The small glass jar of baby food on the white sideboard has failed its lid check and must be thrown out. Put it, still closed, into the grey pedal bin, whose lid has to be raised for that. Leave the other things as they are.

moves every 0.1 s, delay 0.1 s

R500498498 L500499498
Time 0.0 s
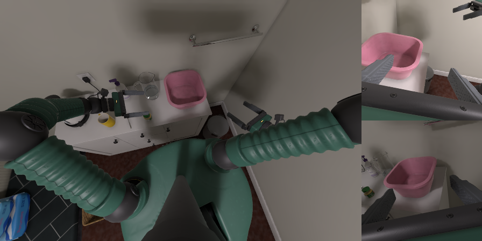C569 R575646324446534577583502556110e584549269 L454642331586541529528509404110e419556264 E478569

B500500497
B499499490
R499499499 L499498499 B497497480
B496495470
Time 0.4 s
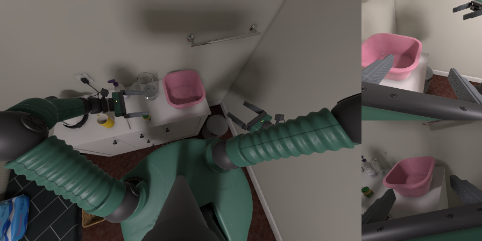C569 R575645324447534577583502556110e585549269 L454642330586541529528509404110e420556264 E478569

B495494461
B494493452
B493492444
B493492437
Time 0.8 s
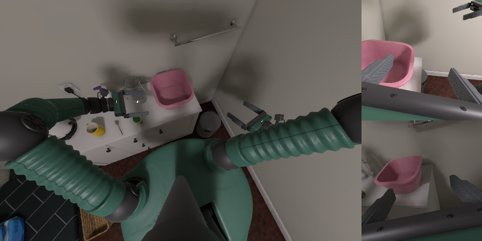C569 R575646324447534577583502556110e583549271 L454642331586541529528509404110e419556262 E478569

B492491431
B491490427
B490490424
L501498498 B490490422
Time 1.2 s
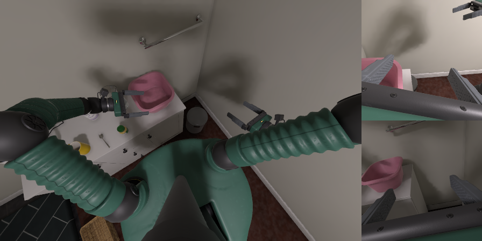C569 R575646324446534577583502556110e584549269 L454642330586542529528509404110e420556264 E478569

B490489421
B490489421
B490490423
B491490427
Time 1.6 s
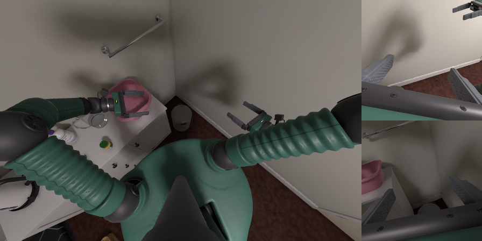C569 R575646324446534577583502556110e584549269 L454642330586542529528509404110e419556264 E478569

B492491432
B493492437
B493493444
B494493452
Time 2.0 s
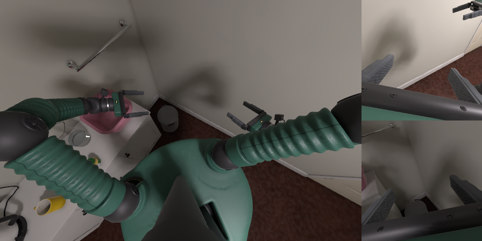C569 R575646324446534577583502556110e582549271 L454642330586542529528509404110e418556262 E478569

R499498498 B495494461
B496496470
B498497479
B499498489
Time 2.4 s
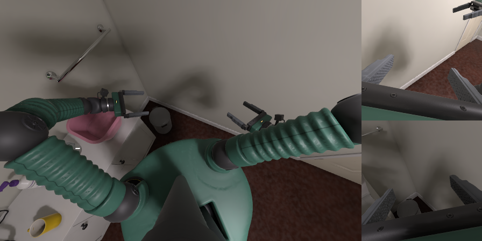C569 R574646324446534577583502556110e583549270 L453642330586542529528509404110e418556263 E478569

B501499495
B503500491
B505499481
B508498470
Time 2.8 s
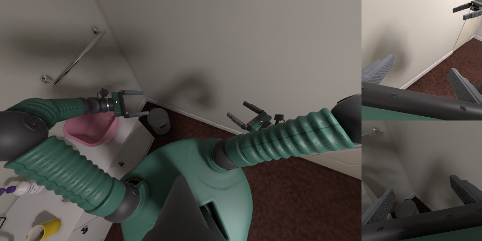C569 R575645324447534577583502556110e584549269 L454642331586541529528509404110e420556264 E478569

B511496461
B513495452
B515495444
B517495437
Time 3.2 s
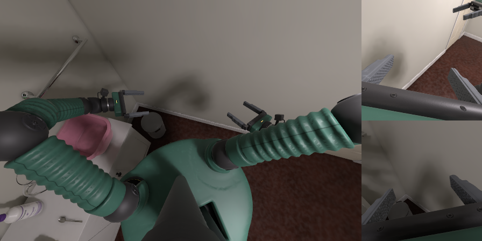C569 R575646324447534577583502556110e584549270 L454642331586541529528509404110e419556261 E478569

B519494432
B520493427
B521493423
B521493421
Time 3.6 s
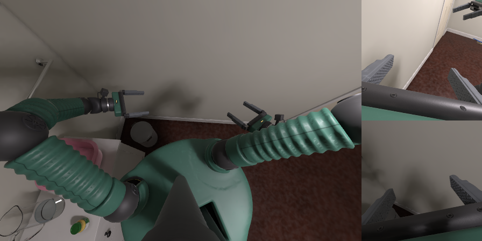C569 R575646324447534577583502556110e585549269 L454642331586541529528509404110e420556264 E478569

B521493421
B521492422
B521492423
B520493426
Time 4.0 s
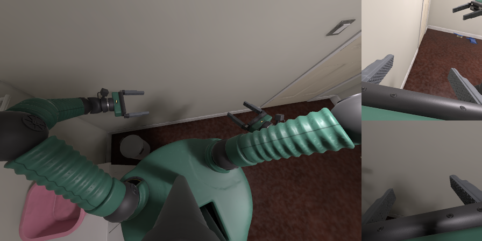C569 R575646324447534577583502556110e585549269 L454642331586541529528509404110e420556264 E478569

B519494431
B517495436
B515495442
B513496450
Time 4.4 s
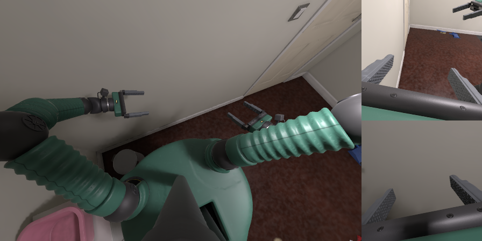C569 R575646323446534577583502556110e584549269 L454642330586542529528509404110e420556263 E478569

B512496459
B509497468
B506498478
B503499488
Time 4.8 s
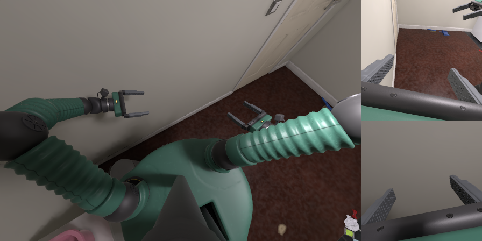C569 R575646323446534577583502556110e584549269 L454642330586542529528509404110e419556262 E478569

hold
hold
hold
hold
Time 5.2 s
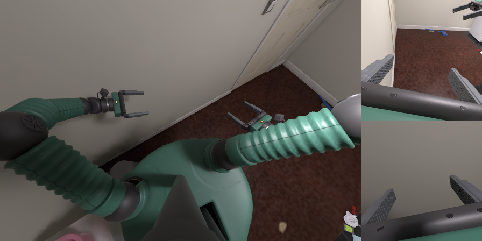C569 R575646324446534577583502556110e584549269 L454642331586542529528509404110e419556264 E478569

hold
hold
hold
hold
hold
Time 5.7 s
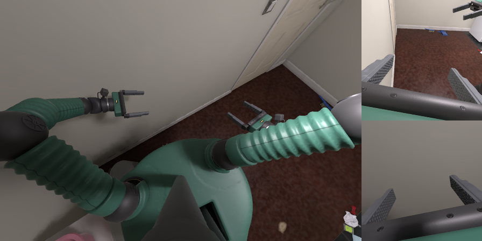C569 R575646324446534577583502556110e584549269 L454642331586542529528509404110e419556264 E478569

R499500499 L499500499
R499503499e500504500 L500503499e500505500
R500506499e499508500 L500507499e500508500
R500509498e499511500 L500510498e501512499
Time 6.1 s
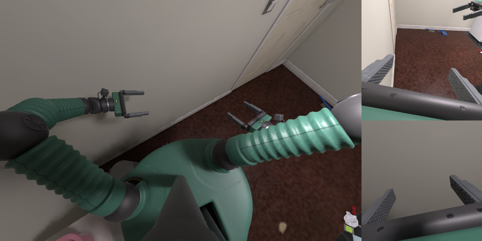C569 R575646324446534577583502556110e584549269 L454642331586542529528509404110e419556264 E478569

R500512498e499514500 L499512498e500514500
R499516499e500518500 L499516498e500518500
R499519499e501521500 L499519499e500521500
R500522499e502523500 L500522499e499522501
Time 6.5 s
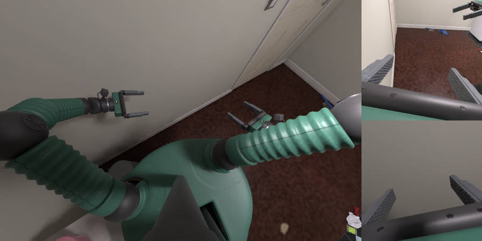C569 R575646324446534577583502556110e585550269 L454642331586542529528509404110e419556264 E478569

R500525498e505525501 L500525499e498524502
R500523498e503524501 L500523498e499523501
R500521499e501522500 L500521498e500522500
R500519499e499521500 L499519498e500521500
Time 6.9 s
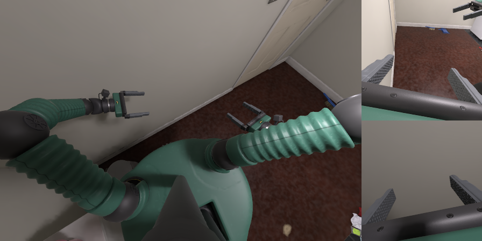C569 R575647324446534577583502556110e586549269 L454644331586542529528509404110e419555265 E478569

R499519498e499521500 L499519499e500521500
R499519498e499521500 L499519499e500521500
R499520499e500521500 L500520499e500521500
R500521499e501522500 L500521498e500522501
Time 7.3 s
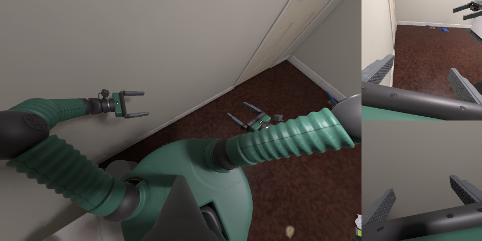C569 R575647324446534577583502556110e586550269 L454644331586542529528509404110e419557265 E478569

R500520499e500521500 L500520498e500521500
R500520498e500521500 L500520498e500521500
R499519498e499521500 L499519499e500521500
R499518498e498521500 L499519499e500521500
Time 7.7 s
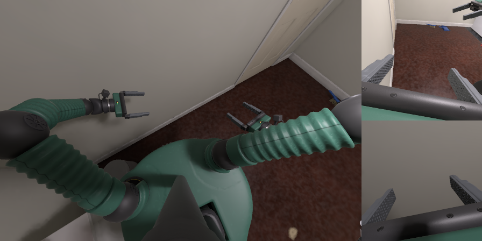C569 R575648324446534577583502556110e586549269 L454644331586542529528509404110e419555265 E478569

R500520499e500521500 L500520499e500522500
R500520499e500522500 L500520498e500521500
R500519499e500521500 L500520498e500521500
R500519499e499520500 L499519499e500521500
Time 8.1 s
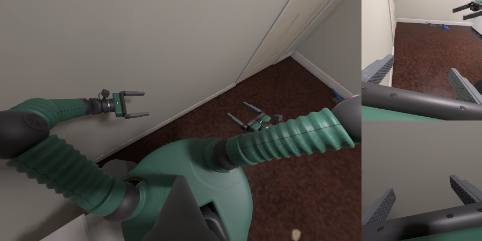C569 R575647324446534577583502556110e586549269 L454644331586542529528509404110e419555265 E478569

R499519499e499521500 L499519499e500521500
R499521499e500522500 L500521499e500522500
R500520498e500522500 L500520499e500522500
R500519498e499521499 L500519499e500521500
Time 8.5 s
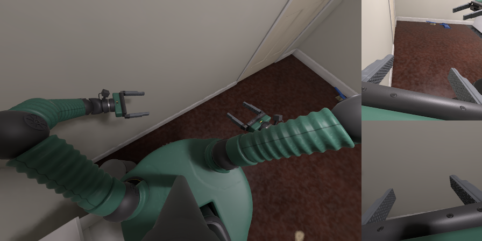C569 R575648324446534577583502556110e586549270 L454644331586542529528509404110e419555265 E478569

R500518499e499520499 L499518498e501520499
R499520499e501522500 L500521498e500521500
R500520499e500521500 L500520499e500522500
R500521499e500522500 L500521499e500522500
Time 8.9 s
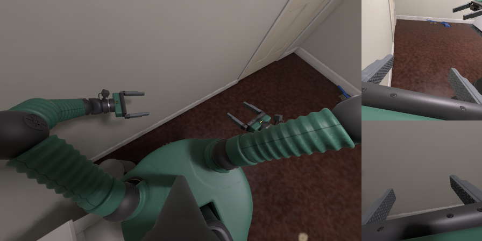C569 R575647324446534577583502556110e586549269 L454644331586542529528509404110e419555265 E478569

R500521499e500522500 L499521499e500522500
R499521499e500522501 L499521499e500522501
R499519499e499521500 L500519499e500521500
R500518499e499520500 L500519499e500521499
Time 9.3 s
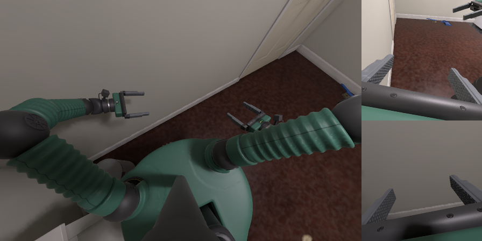C569 R575648324446534577583502556110e586549270 L454644331586542529528509404110e419556265 E478569

R500520498e500521500 L500520499e500521500
R500520498e500521500 L499520499e500521500
R500520499e500521500 L500520499e500521500
R500519499e499521500 L500519498e500521500
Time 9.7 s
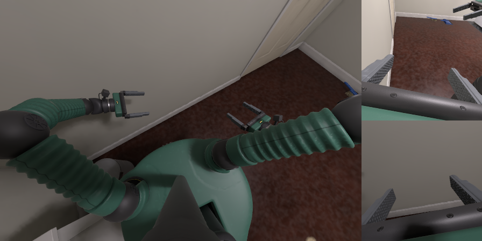C569 R575647324446534577583502556110e586549270 L454644331586542529528509404110e419555265 E478569

R499520499e500521500 L500520498e500521500
R499519499e500521500 L499520499e500521500
R500519499e500521500 L499519499e500521500
R500519499e499521500 L500519499e500521500
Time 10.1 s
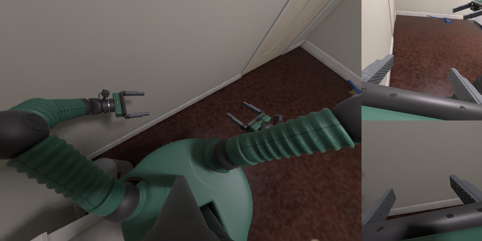C569 R575647324446534577583502556110e586549270 L454644331586542529528509404110e419556265 E478569

R500517499e497520499 L500517499e501520499
R500514499e494518499 L500515499e502519498
R499511499e495514499 L499511499e502515498
R499508499e498510499 L500508499e501510499
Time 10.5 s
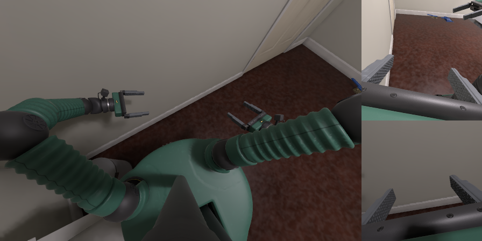C569 R575646324446534577583502556110e584549269 L454642331586542529528509404110e419556264 E478569

R500504499e500506500 L500504499e500506500
hold
hold
L497499497
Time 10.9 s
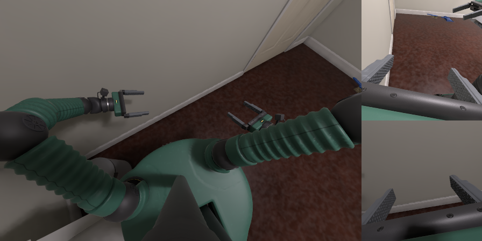C569 R575645324446534577583502556110e584549269 L454642331586542529528509404110e420556264 E478569

L487500487503503503500
L476500476506506506500
L470500472508509509500
L469501474509512510500
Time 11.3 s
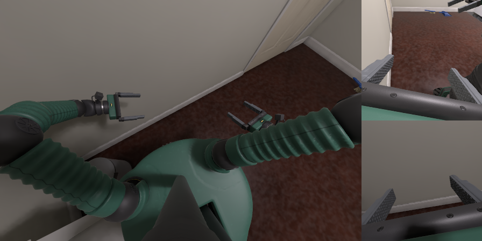C569 R575645324446534577583502556110e584549269 L446642323585546526520518404110e418554260 E478569

L469501478510514511500
L468501480510514511500
L466501482510515511500
L466501484510515510496
